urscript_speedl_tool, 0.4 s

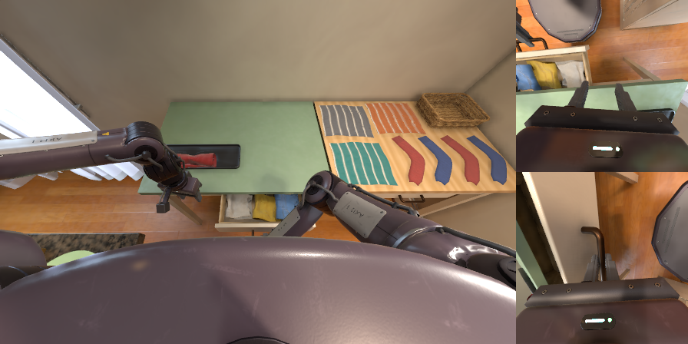R 35 815 127, 0 77 64, 2 64 -77, 12. L -236 574 225, 0 100 0, -99 0 17, 50. Base. Head 0 60. Camera 1506, 0 87 50, 100 0 0

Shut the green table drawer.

speedl(in_tool([0.001, -0.082, 0.072, 0.14, 0.01, 0.02]), a=5) # right
rq_move(237) # right
speedl(in_tool([0.000, 0.000, 0.000, 0.00, 0.00, 0.00]), a=5) # left
rq_move(140) # left
set_base([0.000, 0.000, 0.000])
set_head([0.00, 0.00])
